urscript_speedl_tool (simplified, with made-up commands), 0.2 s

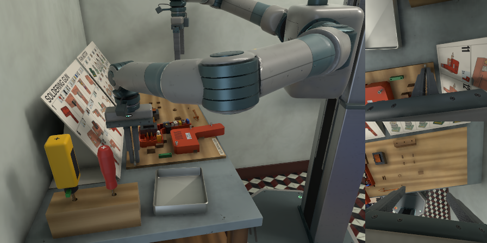R -21 256 1260, 0 100 0, 13 0 99, 128. L -161 451 705, -1 100 0, -99 0 -15, 5. Base. Camera 475, -1 43 90, 100 3 0

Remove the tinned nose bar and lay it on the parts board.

right: speedl(in_tool([0.000, 0.000, 0.000, 0.00, 0.00, 0.00]), a=5)
right: rq_move(0)
left: speedl(in_tool([0.002, 0.001, 0.003, 0.00, 0.00, 0.00]), a=5)
left: rq_move(215)
set_base([0.000, 0.000, 0.00])
